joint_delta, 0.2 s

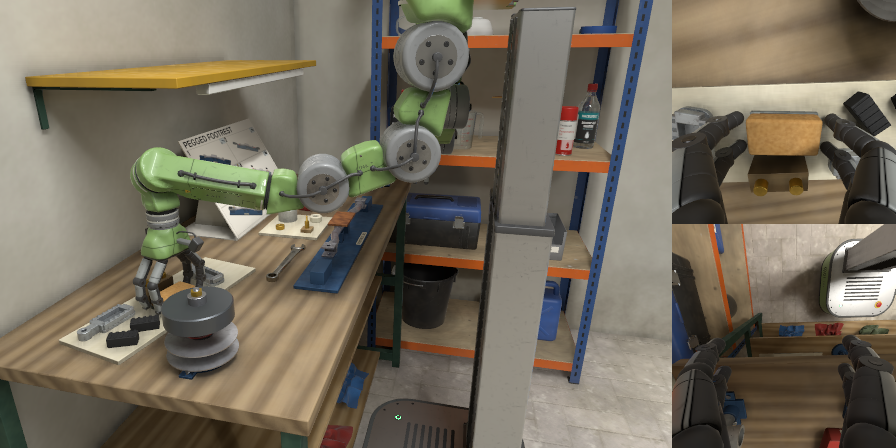R joints 80 -45 89 65 125 141 -45, 137 -518 83, 0 0 -100, 0 100 0, 126, tips 18 -74 147, 18 74 147, -18 74 147, -18 -74 147. L joints 17 10 48 44 135 127 13, 557 341 30, 0 0 -100, 26 97 0, 90, tips 18 53 147, 18 -53 146, -18 -53 146, -18 53 146. Torso joints 745. Base. Camera 12 1120 505, 24 -91 -35, -97 -25 -1

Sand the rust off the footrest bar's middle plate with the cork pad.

Ri500500500m500500500 L501497503501498503498500t500500500i500500500m500500500r500500500
